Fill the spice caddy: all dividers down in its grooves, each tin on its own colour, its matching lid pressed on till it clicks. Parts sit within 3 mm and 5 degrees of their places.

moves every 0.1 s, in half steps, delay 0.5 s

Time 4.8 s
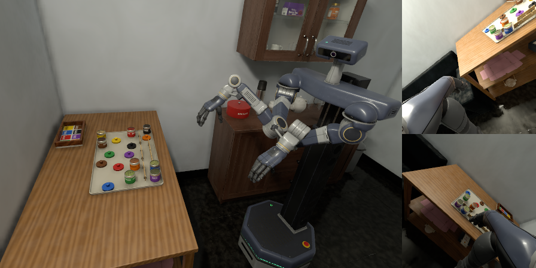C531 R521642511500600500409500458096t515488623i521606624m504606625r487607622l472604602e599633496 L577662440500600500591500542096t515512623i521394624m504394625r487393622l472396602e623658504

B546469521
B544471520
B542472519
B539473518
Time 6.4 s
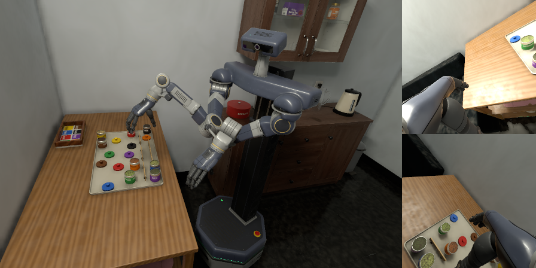C531 R444642485500600500420500440096t515488623i521606624m504606625r487607622l472604602e524633487 L514662427500600500579500561096t515512623i521394624m504394625r487393622l472396602e546658500

B506496503
B503498501
hold
hold
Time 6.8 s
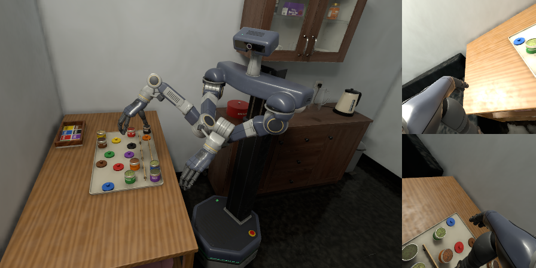C531 R437642482500600500422500438096t515488623i521606624m504606625r487607622l472604602e517633486 L508662426500600500578500562096t515512623i521394624m504394625r487393622l472396602e538658498

hold
hold
hold
hold
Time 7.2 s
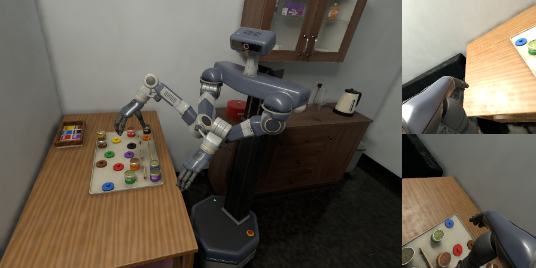C531 R435642481500600500422500438096t515488623i521606624m504606625r487607622l472604602e515633485 L506662425500600500578500563096t515512623i521394624m504394625r487393622l472396602e537658498

hold
E499500
E485504
E459512
